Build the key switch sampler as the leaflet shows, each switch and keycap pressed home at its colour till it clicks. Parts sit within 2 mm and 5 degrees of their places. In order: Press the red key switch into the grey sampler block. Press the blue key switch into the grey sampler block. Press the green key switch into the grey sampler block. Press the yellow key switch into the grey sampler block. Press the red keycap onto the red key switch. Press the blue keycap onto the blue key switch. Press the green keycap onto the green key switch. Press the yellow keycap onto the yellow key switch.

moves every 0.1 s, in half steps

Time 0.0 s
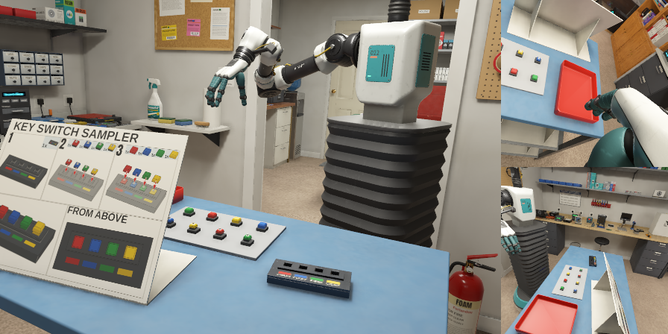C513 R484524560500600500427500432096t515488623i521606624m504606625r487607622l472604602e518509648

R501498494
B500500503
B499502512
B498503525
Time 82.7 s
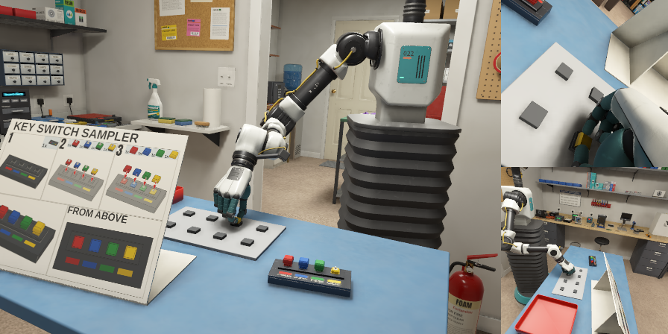C513 R494592481500600500460499408006t518531607i518559609m507544574r490540566l478539559e525540581

Rt501505497i501495497m500500498r500500498l501500499
Rt501508496i501492495m500500497r500500497l501501497
Rt501509496i502491495
Rm500500497r500500497
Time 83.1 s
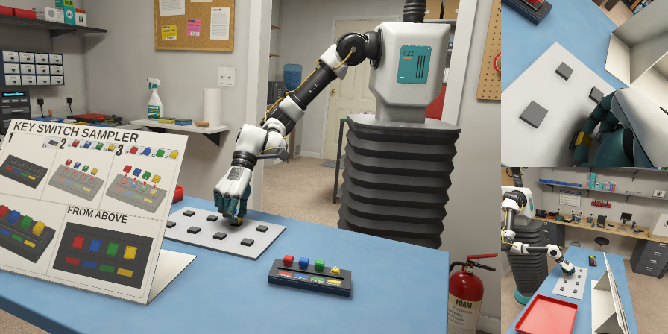C513 R494592481500600500460500408006t518532607i518560608m507544572r490540563l479540556e525540582

R503494499m500500497r500500497l500500498
R503486499m500500497l500500498
R506472492m500500497r500500497l500500498
R514458482
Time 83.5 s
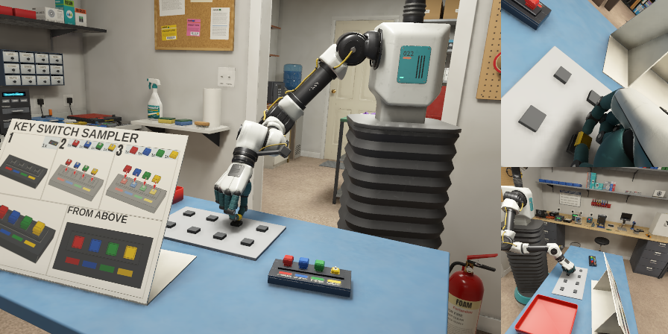C513 R495589480500600500460500408006t518532607i519560608m507544568r490540560l479540554e524539582

R527452465500498500500m500500497r500501497l500501498
R542456445500496500500
R557462428500494500500m500500497l500501498
R565470419500494500500m500500497r499501498l500501498
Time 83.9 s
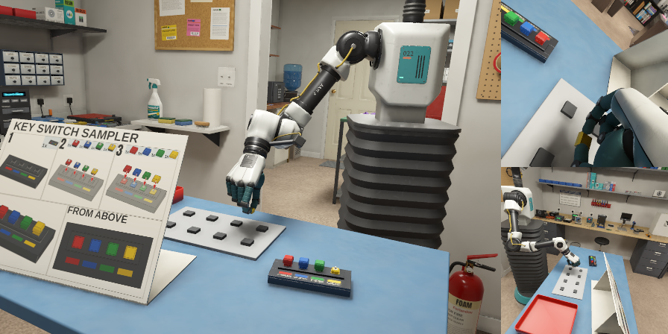C513 R504580468500600500463500407006t518532607i519560608m507544565r490541557l478541552e531545570

R566478415502494501500
R566486415502494501500
R566490415500494500500m500501499r500502499
R568494416500494500500
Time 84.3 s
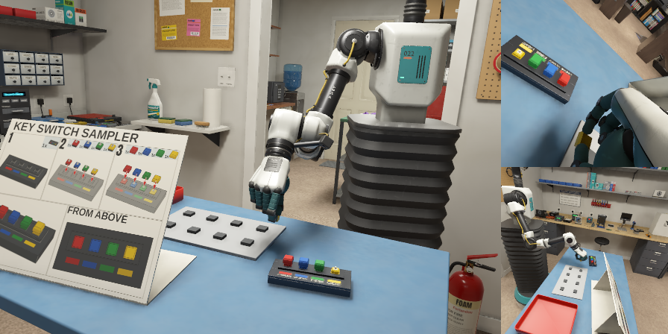C513 R518578450500600500467501406006t518532607i519560608m507544563r490543556l478542551e548550548

R568496416499494502500
R568496416499494502500
R565496419498494499500
R559496425498496499500
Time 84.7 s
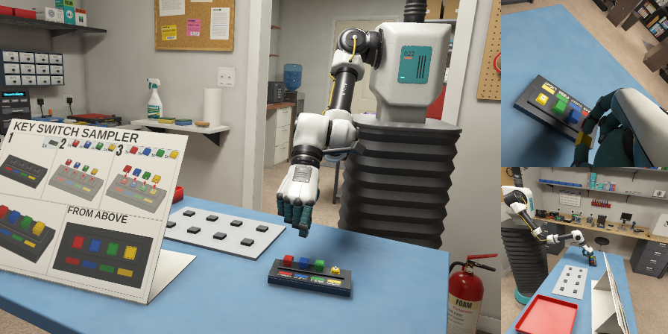C513 R531578432501600501471501404006t518532607i519560608m507545562r490543556l478542551e562546530

R554496435499496502500
R547496443499496502500
R540498453
R531504466498498499500
